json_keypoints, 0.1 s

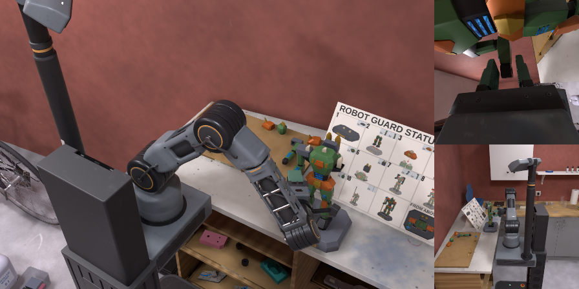R 248 -343 211, 84 55 0, -1 1 -100, 34. Base. Camera -615 -714 1121, 62 45 -64, 56 -83 -4
{"arm": {"points": [147.7, -408.2, 210.9, 248.4, -343.0, 237.9, 248.0, -342.4, 184.0]}, "base": [0.0, 0.0, 0.000]}

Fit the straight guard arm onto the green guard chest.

{"arm": {"points": [146.0, -409.9, 210.8, 246.9, -345.1, 237.9, 246.6, -344.6, 184.0]}, "base": [0.1, 0.0, 0.000]}
